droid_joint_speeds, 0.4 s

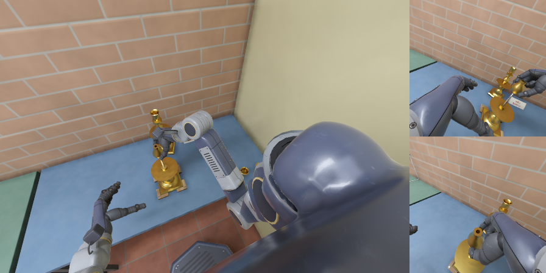R joints 23 15 -23 116 25 -87 20, 469 -119 257, 1 45 -89, 100 -2 0, 22, tips 15 21 124, 15 71 125, 7 45 63, -10 43 56, -22 42 51. L joints -20 -27 1 126 13 -34 51, 387 34 241, 31 -78 -55, -94 -33 -6, 96, tips 15 12 123, 21 -106 124, 4 -106 125, -13 -107 122, -28 -104 102. Torso joints 706. Base. Camera 93 -47 762, 50 -39 -77, -61 -79 0

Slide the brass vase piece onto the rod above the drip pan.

[0.00, -0.06, 0.00, -0.03, -0.02, 0.07, -0.04, 0.93, 0.000, 0.000, 0.000, 0.000, 0.000, 0.000, 0.000, 0.000, 0.000, 0.000, 0.000, 0.000, 0.000, 0.000, 0.000, 0.00, 0.00, 0.00, 0.00, 0.00, 0.00, 0.00, 0.00, 0.000, 0.000, 0.000, 0.000, 0.000, 0.000, 0.000, 0.000, 0.000, 0.000, 0.000, 0.000, 0.000, 0.000, 0.000, 0.000, 0.000, 0.000, 0.000]
